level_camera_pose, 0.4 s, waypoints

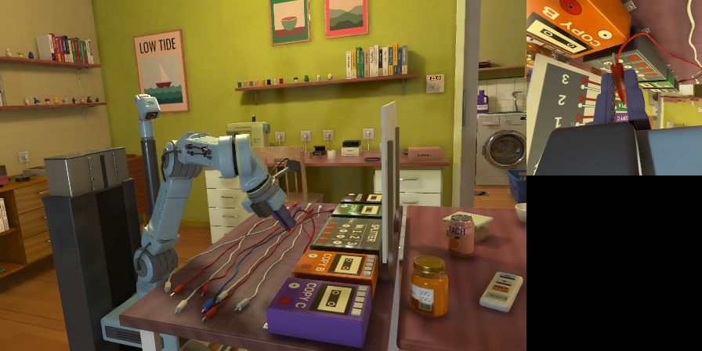R 39 261 814, 53 82 22, -65 22 72, 11. Base. Camera 392, -1 19 98, 100 7 0
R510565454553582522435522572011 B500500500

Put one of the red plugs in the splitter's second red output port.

R522560471579555526458518589000
